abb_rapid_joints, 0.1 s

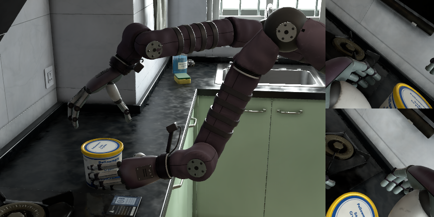R joints -16 73 25 35 -49 48 14, 835 67 175, 1 2 -100, 92 39 2, 114, tips 16 -30 134, 21 116 137, 3 116 137, -13 116 133, -29 117 114. L joints -19 60 -25 101 -3 -53 82, 785 140 88, 66 -68 -31, -72 -70 0, 114, tips 15 25 137, 21 -110 141, 4 -110 141, -12 -110 136, -28 -111 118. Torso joints 528. Camera 494 1206 611, 14 -94 -32, -99 -15 -1
T_ROB_R: MoveAbsJ [-15.8,72.8,25.1,35.2,-49.3,48.3,13.6], vmax, fine, tool0;
T_ROB_R: g_MoveTo 114.2;
T_ROB_R: Set_thumb [16.2,-30.2,133.8];
T_ROB_R: Set_index [20.8,115.7,137.2];
T_ROB_R: Set_middle [3.4,115.6,137.3];
T_ROB_R: Set_ring [-13.1,116.5,132.9];
T_ROB_R: Set_little [-28.7,116.7,114.5];
T_ROB_L: MoveAbsJ [-19.0,60.1,-25.4,101.3,-3.0,-53.0,81.9], vmax, fine, tool0;
T_ROB_L: g_MoveTo 114.2;
T_ROB_L: Set_thumb [15.1,24.8,137.2];
T_ROB_L: Set_index [21.5,-109.9,141.1];
T_ROB_L: Set_middle [4.0,-109.6,141.0];
T_ROB_L: Set_ring [-12.3,-110.2,135.8];
T_ROB_L: Set_little [-28.0,-111.4,118.0];
Set_torso [528.2];

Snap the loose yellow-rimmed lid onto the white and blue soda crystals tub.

T_ROB_R: MoveAbsJ [-14.3,68.3,25.9,37.2,-47.8,50.7,11.6], vmax, fine, tool0;
T_ROB_R: Set_thumb [15.6,-30.3,133.5];
T_ROB_R: Set_index [20.7,115.6,137.3];
T_ROB_R: Set_middle [3.5,115.8,137.2];
T_ROB_R: Set_ring [-13.0,116.7,132.9];
T_ROB_R: Set_little [-28.4,116.1,114.8];
T_ROB_L: MoveAbsJ [-18.6,53.1,-27.2,109.8,-7.7,-55.6,83.1], vmax, fine, tool0;
T_ROB_L: Set_thumb [15.3,25.6,137.0];
T_ROB_L: Set_index [21.4,-110.0,141.2];
T_ROB_L: Set_middle [4.1,-110.0,141.2];
T_ROB_L: Set_ring [-12.3,-110.3,135.8];
T_ROB_L: Set_little [-27.8,-111.4,118.0];
